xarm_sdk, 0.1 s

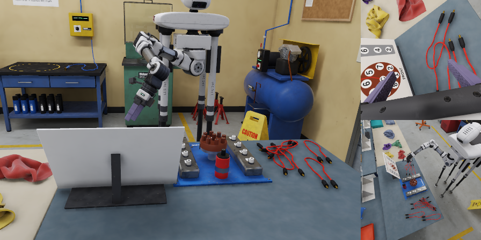R 794 -350 208, 19 -53 -83, -93 18 -33, 110. Base. Camera 1935 -317 605, -93 14 -33, 13 99 4
arm.set_servo_cartesian([793.5, -349.6, 208.2, -158.3, -27.2, -111.0])
arm.set_gripper_position(850)
base.move(0.0, 0.0, 0.0)

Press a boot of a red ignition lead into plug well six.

arm.set_servo_cartesian([782.9, -331.2, 193.6, -165.6, -17.7, -119.6])
